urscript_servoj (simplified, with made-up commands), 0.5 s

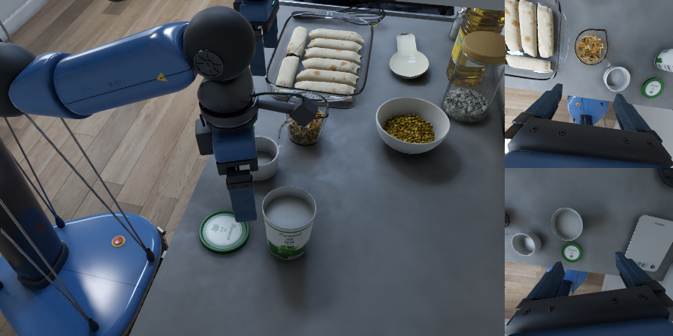R joints 1 43 71 1 -111 161, 675 -218 234, 6 2 -100, 32 -95 1, 94. L joints -7 32 85 2 -112 -172, 620 142 201, 9 -4 -100, 0 -100 4, 94. Torso joints 845. Camera 808 -623 724, -19 65 -73, 97 25 -3
right: servoj([0.0092, 0.7564, 1.2361, 0.0169, -1.9287, 2.8091])
right: rq_move(0)
left: servoj([-0.1235, 0.5629, 1.4811, 0.0314, -1.9519, -3.0076])
left: rq_move(0)
set_torso([0.845])

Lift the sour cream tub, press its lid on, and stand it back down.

right: servoj([0.0946, 0.7251, 1.2873, 0.1914, -1.9019, 2.6702])
left: servoj([-0.2093, 0.5584, 1.4815, -0.0103, -1.9102, -2.9316])
